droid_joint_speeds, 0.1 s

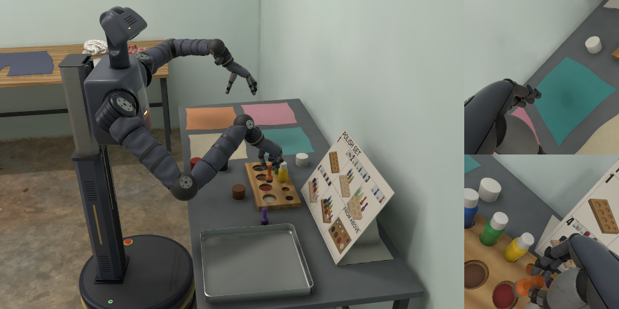R joints 49 29 -45 102 34 -85 36, 594 -126 123, -1 0 -100, 98 19 -1, 12, tips 15 32 124, 24 59 125, 6 59 125, -10 43 56, -22 42 51. L joints 73 76 -61 124 69 -75 43, 489 310 242, 0 0 -100, -100 8 0, 96, tips 15 12 123, 21 -106 124, 4 -106 125, -13 -107 122, -28 -104 102. Torso joints 667. Base. Camera 473 -1658 1070, -1 86 -50, 100 1 -1

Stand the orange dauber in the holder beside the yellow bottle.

[0.18, -0.18, 0.00, -0.62, -0.03, 0.24, -0.20, 1.00, 0.000, 0.000, 0.000, 0.000, 0.000, 0.000, 0.000, 0.000, 0.000, 0.000, 0.000, 0.000, 0.000, 0.000, 0.000, 0.00, 0.00, 0.00, 0.00, 0.00, 0.00, 0.00, 0.00, 0.000, 0.000, 0.000, 0.000, 0.000, 0.000, 0.000, 0.000, 0.000, 0.000, 0.000, 0.000, 0.000, 0.000, 0.000, 0.000, 0.000, 0.000, 0.00]
